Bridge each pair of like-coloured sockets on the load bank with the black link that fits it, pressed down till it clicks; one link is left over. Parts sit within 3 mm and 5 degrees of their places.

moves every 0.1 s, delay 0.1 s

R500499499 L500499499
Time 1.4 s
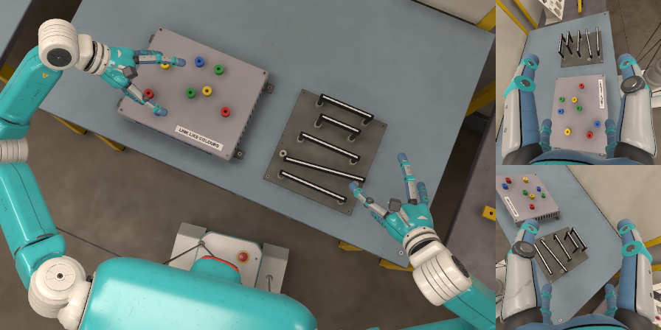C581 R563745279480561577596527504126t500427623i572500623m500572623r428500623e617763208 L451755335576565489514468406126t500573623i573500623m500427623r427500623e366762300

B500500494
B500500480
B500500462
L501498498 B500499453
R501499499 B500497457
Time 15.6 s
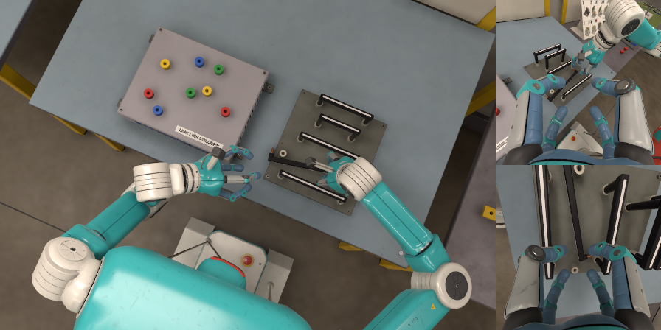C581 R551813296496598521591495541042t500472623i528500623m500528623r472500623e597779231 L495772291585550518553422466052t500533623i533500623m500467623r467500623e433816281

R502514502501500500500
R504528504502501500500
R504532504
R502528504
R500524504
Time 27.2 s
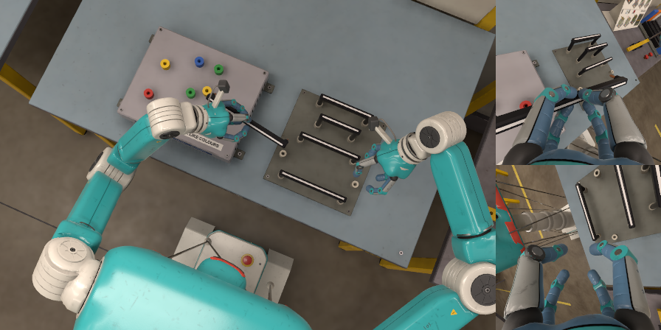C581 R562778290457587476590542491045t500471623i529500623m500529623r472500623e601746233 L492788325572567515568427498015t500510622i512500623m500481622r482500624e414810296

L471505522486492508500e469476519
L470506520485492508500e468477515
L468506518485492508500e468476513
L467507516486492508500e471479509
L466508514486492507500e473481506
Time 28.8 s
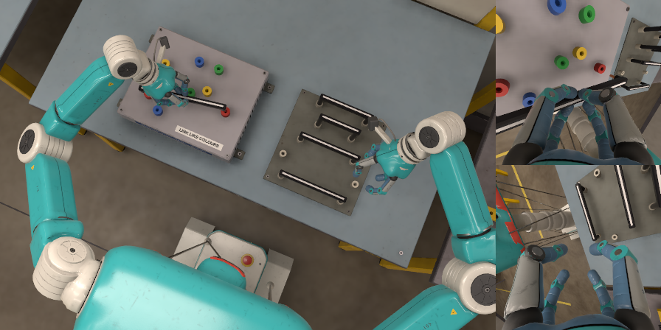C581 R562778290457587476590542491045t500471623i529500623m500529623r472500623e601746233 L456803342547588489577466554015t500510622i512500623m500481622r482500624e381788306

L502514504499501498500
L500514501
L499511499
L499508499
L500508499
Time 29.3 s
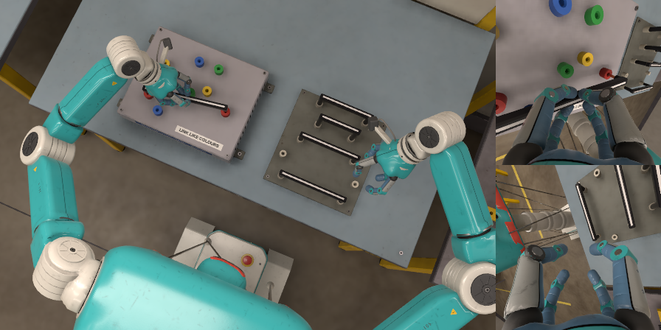C581 R562778290457587476590542491045t500471623i529500623m500529623r472500623e601746233 L456810344548587487577465553015t500510622i512500623m500481622r482500624e381791305

L500509499
Lt500479484i467500473m500531479r536500472
Lt500477482i465500469m500534475r539500468
L500501499t500474479i462500464m500537471r542500463
Lt500473477i461500461m500538468r543500460
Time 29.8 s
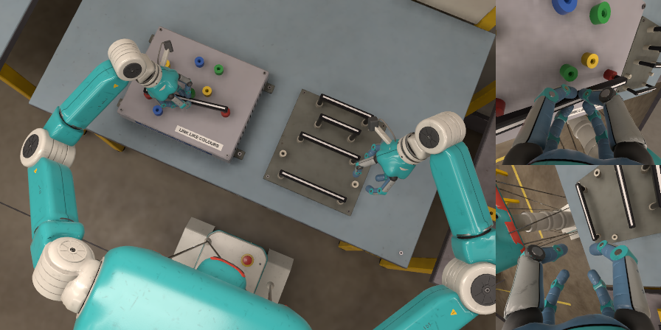C581 R562778290457587476590542491045t500471623i529500623m500529623r472500623e601746233 L456814344549586488577464553015t500510621i512500623m500481621r482500624e381793304

Lt500474478i461500462m500538469r543500461
Lt500482486i470500475m500530480r535500474
L500500500t500500497i492500493m500511495r513500492
Lt500514501i511500500m500495501r495500499
Lt500517503i515500501m500493502r492500500
L500498498500499500500t500517503i515500501m500492502r489500500
L500497496500498500500t500507501i510500501m500493502r493500501
Lt500501500i503500500m500498500r497500500
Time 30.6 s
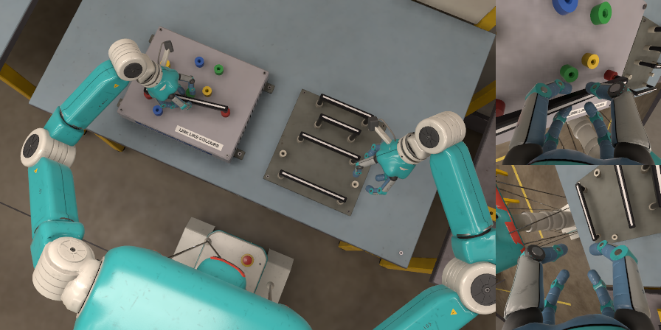C581 R562778290457587476590542491045t500471623i529500623m500529623r472500623e601746233 L456814344548587487577465554036t500525623i524500623m500476623r477500623e381793304

Li499500500
Lm500501500
Lt500499500m500501500
Lt500496500i497500500m500504500r504500500
L500499500t500495500i496500500m500505500
L500501502t500495500i496500500m500505500r505500500
Lt500495500i496500500m500505500r505500500
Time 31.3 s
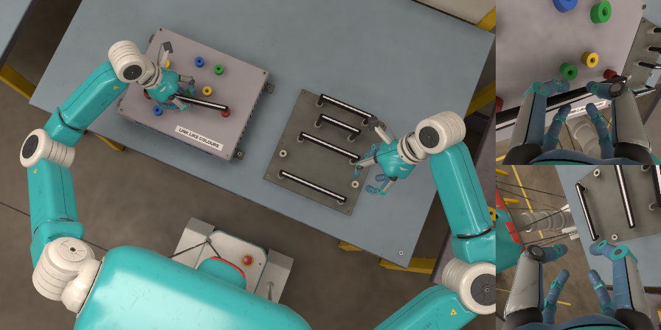C581 R562778290457587476590542491045t500471623i529500623m500529623r472500623e601746233 L456814344549587488576465555033t500523623i524500623m500476623r476500623e381793304

Lt500495500i496500500m500505500r505500500
Lt500495500i496500500m500501500r505500500
Lt500495500i496500500r505500500
Lt500495500i496500500r505500500
Lt500499500i495500500r500500499
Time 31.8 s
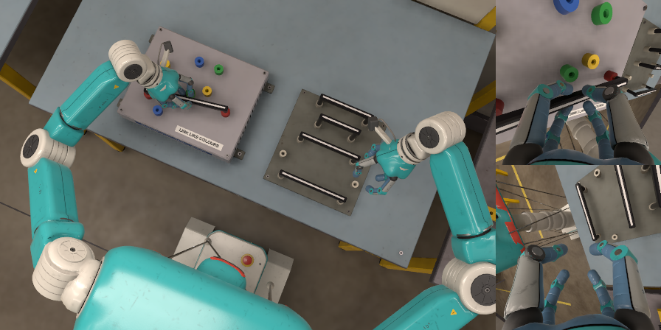C581 R562778290457587476590542491045t500471623i529500623m500529623r472500623e601746233 L457814344549587488576465555023t500516623i519500623m500479624r482500623e381793304

Li495500500r500500499
Lt500501499i495500500
Lt500492497i492500496m500511496r511500496
Lt500480488i475500482m500528483r529500483
Lt500471478i463500466m500540468r540500467
Lt500470476i462500462m500540464r542500462
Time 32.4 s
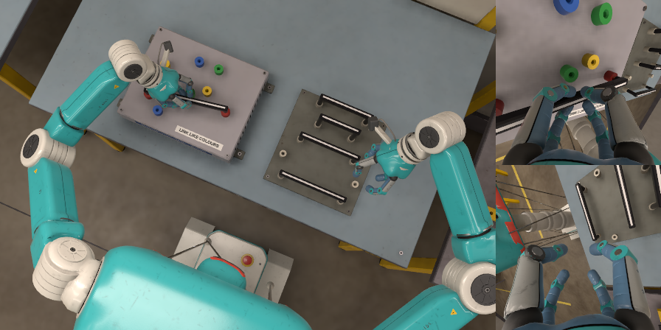C581 R562778290457587476590542491045t500471623i529500623m500529623r472500623e601746233 L457814344549587488576465554017t500513623i513500623m500482623r483500623e381793304

Lt500472478m500539466
Li462500463
L499500499501500500500
L499506498502500499500r541500461
L499512498503500499500
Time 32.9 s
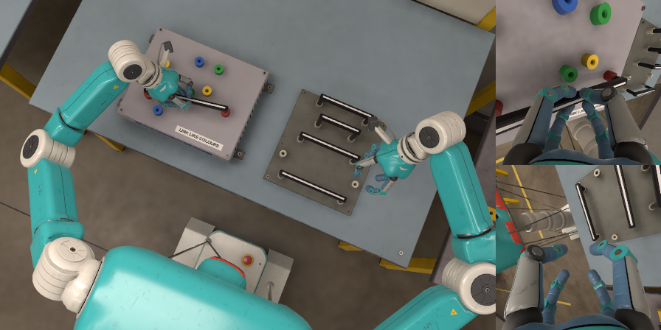C581 R562778290457587476590542491045t500471623i529500623m500529623r472500623e601746233 L457814344550586489576463554014t500511622i513500622m500483622r483500623e381793304

L499516498502500500500
L499517499
L499515499m500539466r541500463
hold
L499509499
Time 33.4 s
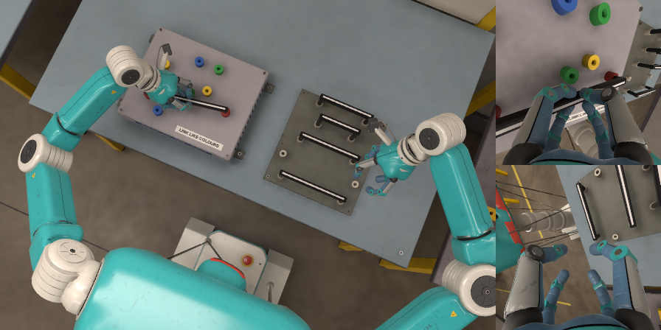C581 R562778289457587476590542491045t500471623i529500623m500529623r472500623e601746233 L457816344552585492575459552014t500511621i513500622m500483622r483500623e379795302

L499503499
L499500499
L499498499
hold
hold
L499499499t500484490i477500485m500523486r525500485
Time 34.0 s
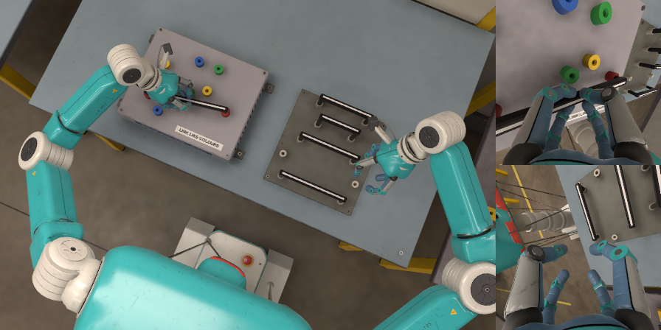C581 R562778290457587476590542491045t500471623i529500623m500529623r472500623e601746233 L457816344551586491575461553015t500511622i513500622m500483622r483500623e379794302

L499500499t500500501i499500500m500501500r501500500
L499499499t500502500i501500500m500499500r498500500
L500496499t500503500i503500500m500498500r497500500
L503486497t500503499i503500499m500498499r496500499e504498503
L507476494t500509500i509500499m500493499r492500500e507495506
L520472486500501500500t500515501i516500499m500486500r487500500
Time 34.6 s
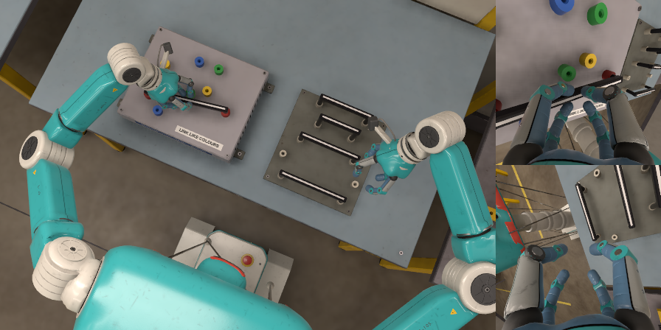C581 R562778290457587476590542491045t500471623i529500623m500529623r472500623e601746233 L458810343550586491575462553024t500517622i518500622m500479622r479500623e381793304

L533475478500502500500t500514501i514500501m500489501r489500501
L540481474500503500500i509500501m500494501
L542485472499503499500r497500500
L543488471499503499500
L544490471e536502506
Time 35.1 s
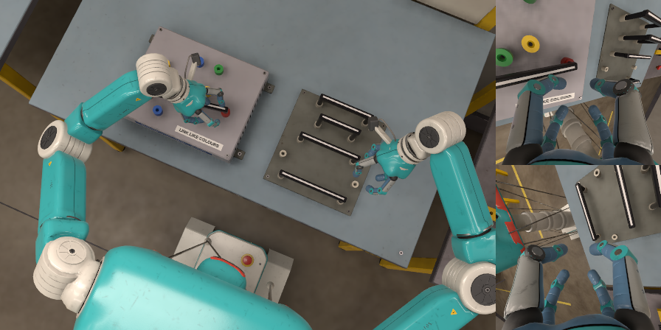C581 R562778290457587476590542491045t500471623i529500623m500529623r472500623e601746233 L476801331550586488577462550048t500531623i531500623m500469623r469500623e391791308

L544492472499502500500e538502504
L544494472499503499500e537500502
L544495471500503499500e537499500
L544497471500502499500
L544498471499502499500
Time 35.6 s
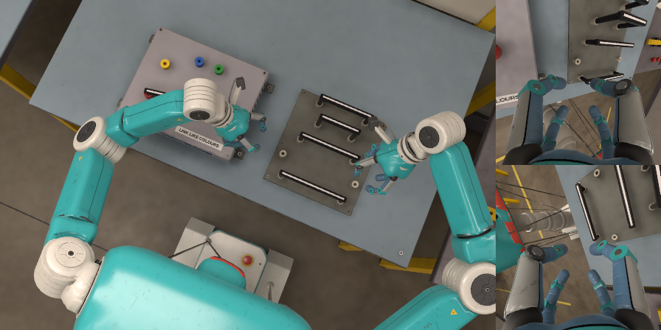C581 R562778290457587476590542491045t500471623i529500623m500529623r472500623e601746233 L501798315550585484580462547048t500531623i531500623m500469623r469500623e411791310

L544500471499502500500
L544502471500503500500
L544505471500503499500
L543508472499502499500e536502486
L540512474499502499500
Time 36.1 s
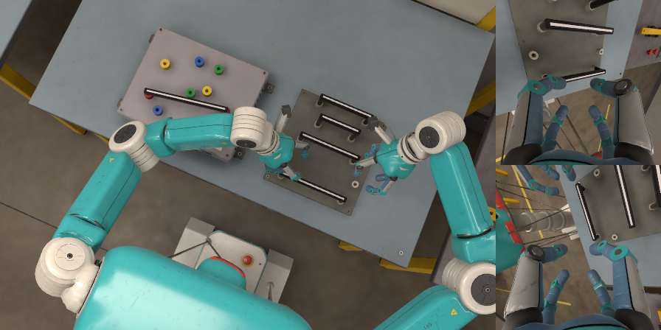C581 R562778290457587476590542491045t500471623i529500623m500529623r472500623e601746233 L525801299550585481582462543048t500531623i531500623m500469623r469500623e432789307

L531518480
L520521486500501499500
L509513493
L502503498
hold
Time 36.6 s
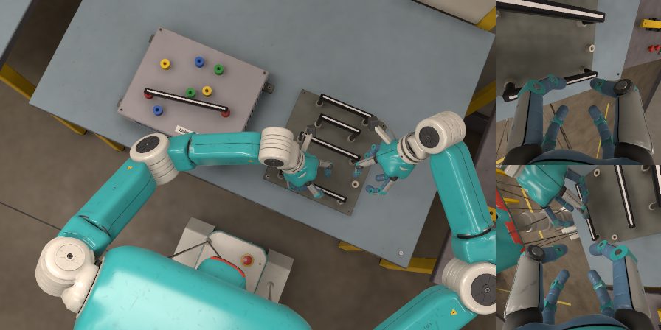C581 R562778290457587476590542491045t500471623i529500623m500529623r472500623e601746233 L537809291550584479582462542048t500531623i531500623m500469623r469500623e443791300

L499499499
hold
hold
hold
L499499500
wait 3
L500510497500501500500t500496500i495500500m500505500r505500500
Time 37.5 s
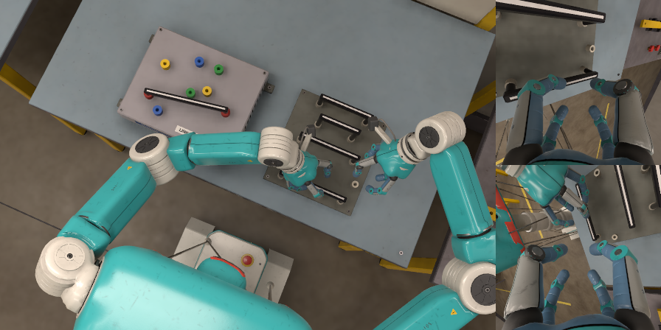C581 R562778290457587476590542491045t500471623i529500623m500529623r472500623e601746233 L537809291550584479582462542048t500531623i531500623m500469623r469500623e443791300

L500522495
L500527496t500496500i495500500m500505500
L500526498t500496500i495500500m500505500r505500500
L500521499t500496500i495500500m500505500r505500500
L499514499t500496500i495500500m500505500r505500500
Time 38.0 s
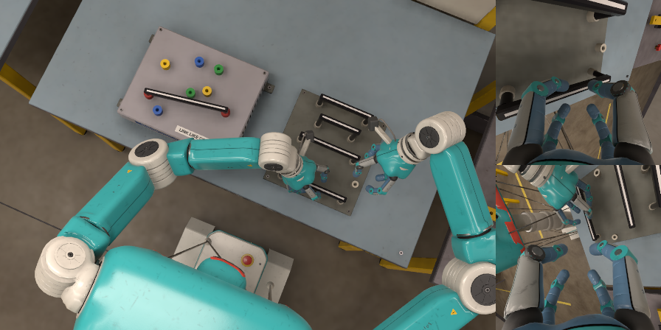C581 R562778290457587476590542491045t500471623i529500623m500529623r472500623e601746233 L537820290550584478583462541038t500526623i526500623m500474623r474500623e441796298

L500506499t500496500i495500500m500505500r505500500
L500501500t500496500i495500500m500505500r505500500
Lt500496500i495500500m500505500r505500500
Lt500496500i495500500m500505500r505500500
Lt500496500i495500500m500506500r505500500
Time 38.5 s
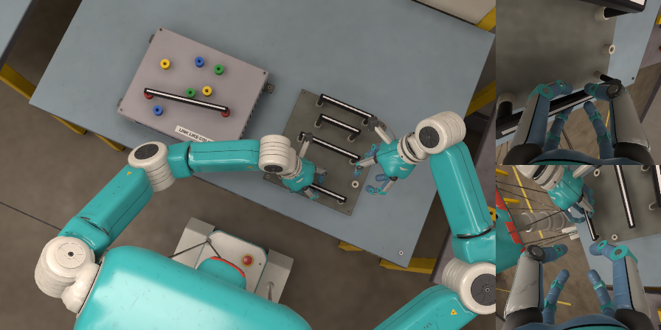C581 R562778290457587476590542491045t500471623i529500623m500529623r472500623e601746233 L537824290550584478583462541025t500520623i519500623m500481623r481500623e440798297

Lt500496501i499500500m500501500r505500500
L499499499t500495497i490500495m500510495r510500495
Lt500482489i473500482m500528481r527500482
Lt500473479i461500466m500539466r538500466
Lt500471478i460500463m500540463r539500464
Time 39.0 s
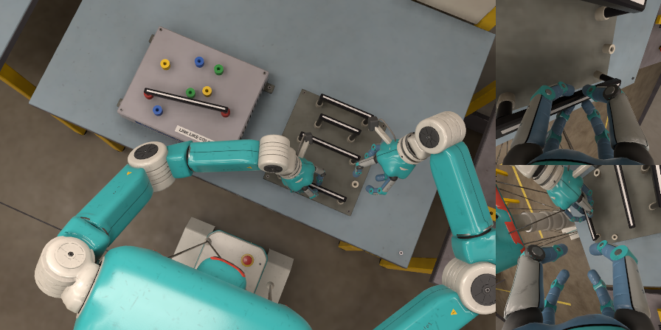C581 R562778290457587476590542491045t500471623i529500623m500529623r472500623e601746233 L537824290550584478583462541018t500516622i516500623m500485623r485500623e440798297

L500496499i461500464m500539464r539500464
L499487500i461500465
L496476503500498500500m500538465e501494504
L485470511501493500500t500473480
L472470518501487500500
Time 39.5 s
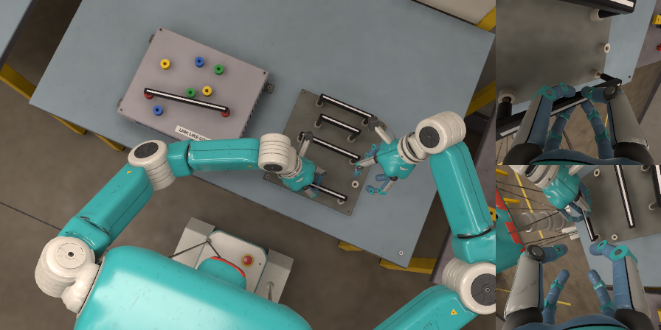C581 R562778290457587476590542491045t500471623i529500623m500529623r472500623e601746233 L536820290550584478582462542015t500514621i514500622m500486622r485500622e440797298

L463475524500484500500
L459480527500482500500
L458484529500482500500e466505507
L457486529500482500500
L456488529500482500500
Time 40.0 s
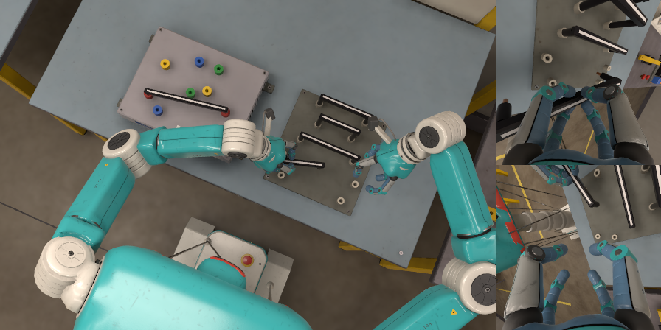C581 R562778290457587476590542491045t500471623i529500623m500529623r472500623e601746233 L518808305554584495566461564015t500514621i514500622m500486622r485500622e424797304

L456488529500482500500
L457489530501481501500
L457491530501481501500
L457492530500482500500e470502498
L456493530500482500500
